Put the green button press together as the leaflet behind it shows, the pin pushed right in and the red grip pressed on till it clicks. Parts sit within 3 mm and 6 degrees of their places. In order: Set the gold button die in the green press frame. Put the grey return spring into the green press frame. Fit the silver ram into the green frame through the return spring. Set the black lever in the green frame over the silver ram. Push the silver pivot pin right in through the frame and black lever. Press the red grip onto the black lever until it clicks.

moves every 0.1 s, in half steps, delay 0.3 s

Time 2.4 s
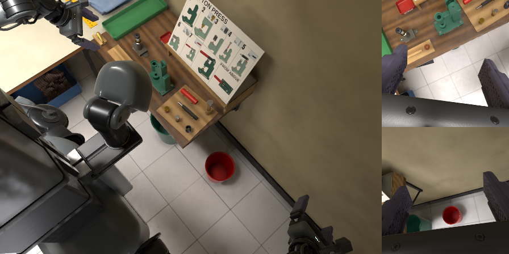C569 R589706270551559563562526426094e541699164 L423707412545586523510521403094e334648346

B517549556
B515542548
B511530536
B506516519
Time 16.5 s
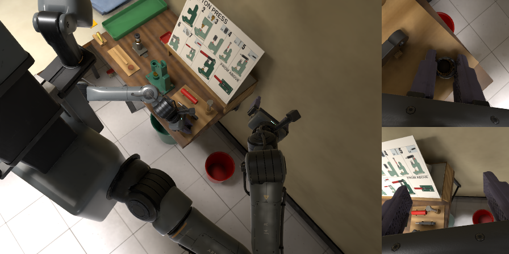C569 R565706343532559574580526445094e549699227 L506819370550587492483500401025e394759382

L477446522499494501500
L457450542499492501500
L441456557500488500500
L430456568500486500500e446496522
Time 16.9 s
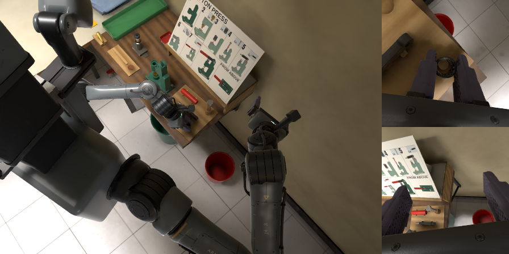C569 R565706343532559574580526445094e549699227 L505810371550586493484500401025e393759383

L424452574500484500500e445492523
L423450578500484500500e439470549
L423452578499484501500e428438578
L423452581499484501500e423416590
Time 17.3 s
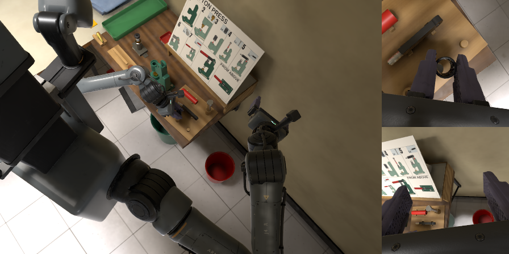C569 R565706343532559574580526445094e549699227 L491799384550586497494500400025e381758388

L424452583500484500500e421416574
L430456588500484500500e429428550
L438460594499482501500e439434537
L452468600500482500500e454448525
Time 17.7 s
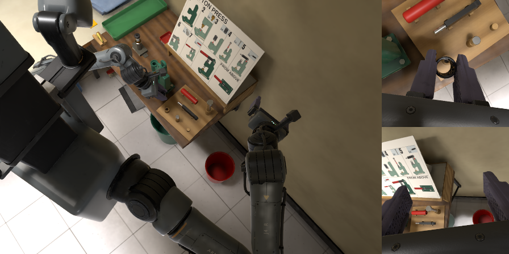C569 R565706343532559574580526445094e549699227 L474788402550586504507500400025e364742405

L466476600500484500500
L489484586500486500500
L512492572500490500500
L530504554500494500500
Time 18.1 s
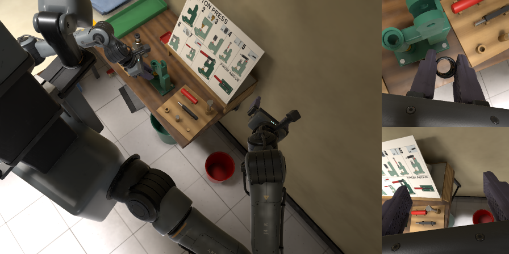C569 R565706343532559574580526445094e549699227 L462781421549587509519500402025e355732410

L536512537
L525520520
L511526509
L501520501
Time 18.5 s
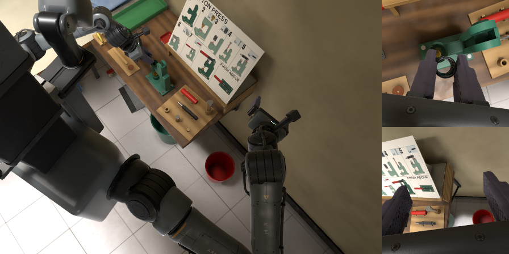C569 R565706343532559574580526445094e549699227 L464779438548587513526499404025e361729413

hold
hold
hold
L499508499
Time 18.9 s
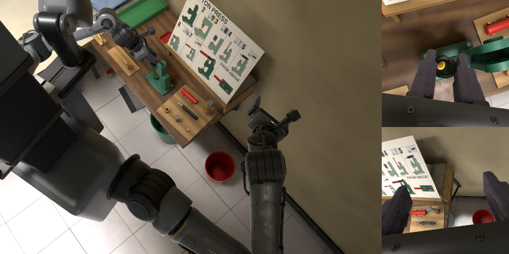C569 R565706343532559574580526445094e549699227 L467784440548587513527500404025e362731413

L499518499501500501500
L497520500500500503500
L499518501
L499510501
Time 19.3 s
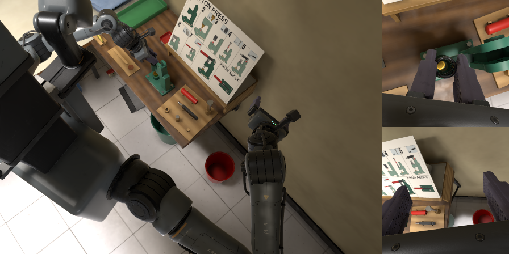C569 R565706343532559574580526445094e549699227 L467786440548587513527500404025e362731412

hold
hold
hold
L500500500500500500517
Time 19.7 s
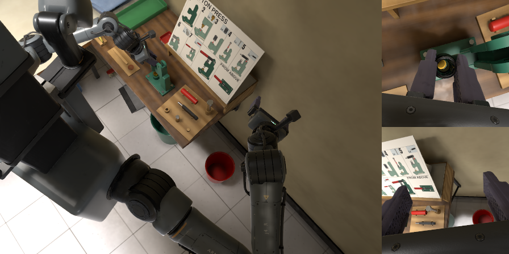C569 R565706343532559574580526445094e549699227 L466788440547587513527500404025e362732412

hold
hold
hold
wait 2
L493492496
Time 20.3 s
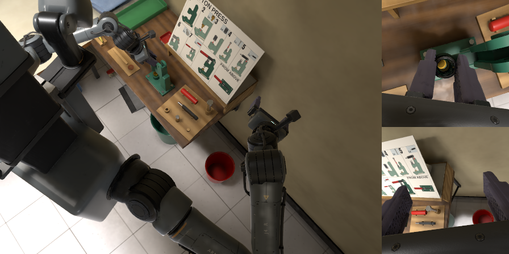C569 R565706343532559574580526445094e549699227 L466788440547587513527500404041e362732412

L479476490
L463462483
L454450475
L464452466500504500510
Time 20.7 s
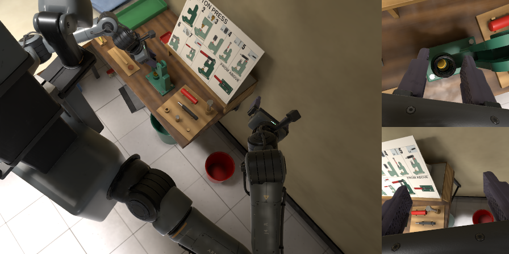C569 R565706343532559574580526445094e549699227 L465787439547587513526500404042e360731412

L485464459500506500500e479474507
L512476444500510500500e503480511
L538484427499514499500e525488514
L560492416499518499500e549494516
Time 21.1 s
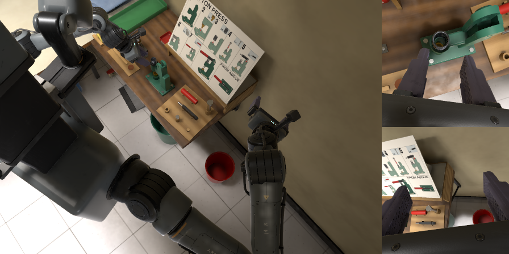C569 R565706343532559574580526445094e549699227 L457777433548587513525500403042e352726413

L577496413500522497500e571506512
L590506420500522497500
L598514435500522497500
L607522449499522496500
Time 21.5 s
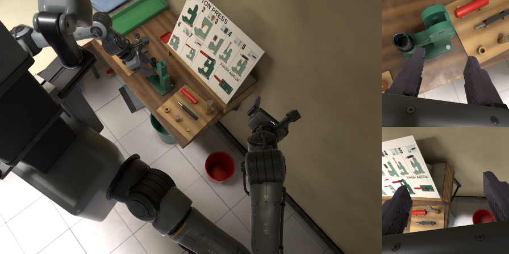C569 R565706343532559574580526445094e549699227 L464774419549587508516500401052e358724415

L611528462499522496500
L611530470500522497500
L611532473500522497500
L606532474500520497500
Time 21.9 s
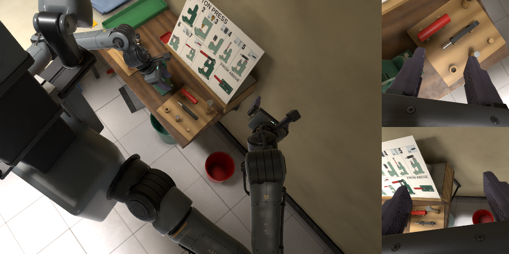C569 R565706343532559574580526445094e549699227 L486777404552585499498500400052e378729415

L599530476500518497500
L581522483500514497500
L555516488500510497500
L531510495501506499500
